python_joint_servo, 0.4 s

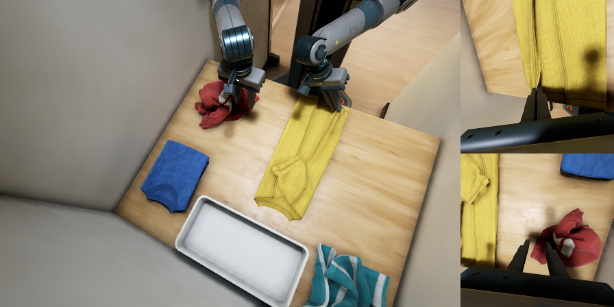R joints 1 15 -21 120 16 -113 37, 393 -196 97, 0 1 -100, -15 -99 -1, 41. L joints -12 -6 -38 102 -42 -109 20, 303 104 31, 8 52 -85, -13 -84 -53, 3. Torso joints 931. Camera 789 -23 812, -27 -21 -94, -31 94 -12
right.servo_j([0.010, 0.268, -0.372, 2.089, 0.281, -1.981, 0.650])
right.gripper.move(0.041)
left.servo_j([-0.201, -0.108, -0.667, 1.780, -0.729, -1.910, 0.350])
left.gripper.move(0.003)
torso.move(0.931)

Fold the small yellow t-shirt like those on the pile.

left.servo_j([-0.204, -0.119, -0.665, 1.766, -0.743, -1.902, 0.350])
left.gripper.move(0.000)
